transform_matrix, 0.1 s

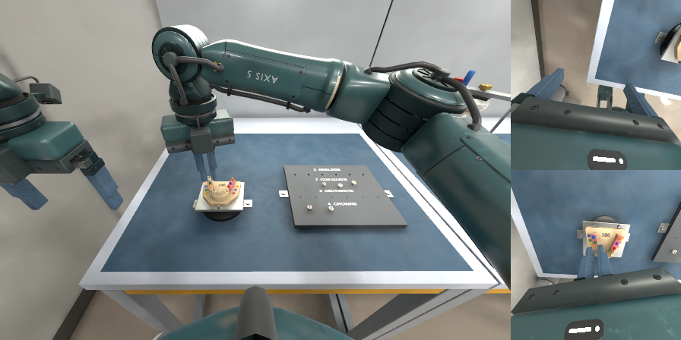R 409 95 94, -1 0 -100, 30 -95 0, 8. L 311 277 124, 0 0 -100, 0 -100 0, 110. Base. Head 0 40. Camera 114 0 349, 77 0 -64, 0 -100 0
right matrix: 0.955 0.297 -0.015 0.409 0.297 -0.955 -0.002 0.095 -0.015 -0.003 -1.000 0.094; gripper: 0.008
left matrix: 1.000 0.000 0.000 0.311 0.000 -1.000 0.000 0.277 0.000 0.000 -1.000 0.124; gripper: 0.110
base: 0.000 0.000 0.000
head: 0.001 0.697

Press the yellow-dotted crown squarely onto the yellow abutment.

right matrix: 0.954 0.298 -0.014 0.408 0.298 -0.955 0.000 0.096 -0.014 -0.004 -1.000 0.089; gripper: 0.000
